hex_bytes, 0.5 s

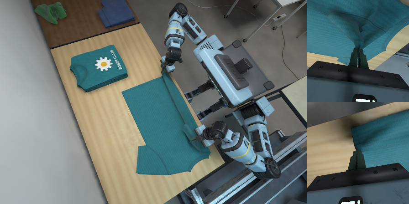R 185 935 561, -16 98 -7, 46 1 -89, 2. L 350 885 73, -31 94 -17, 47 0 -88, 5. Base. Camera 1005, 11 94 33, 99 -12 0

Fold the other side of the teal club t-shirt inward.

76B801912802752801FFF7807F6A7C7FA71E800F1E800800800
